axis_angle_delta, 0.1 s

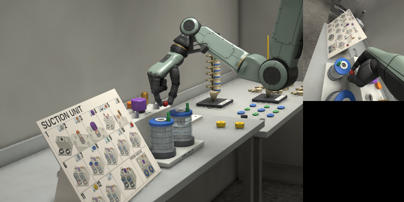R 535 -14 196, 0 -1 -100, 68 74 0, 6, tips 20 39 148, 21 75 149, 8 54 77, -13 51 69. Base. Camera -27 1564 568, 35 -91 -22, -93 -35 -4

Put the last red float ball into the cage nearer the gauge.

position: -0.2 4.1 -1.0; rotation: 0.07 0.04 1.00 8.5; gripper: 0.0; thumb: 0.1 0.3 -0.1; index: 0.0 -0.4 -0.1; middle: 0.0 0.0 0.0; ring: 0.0 0.0 0.0
base: 0.0 0.0 0.0
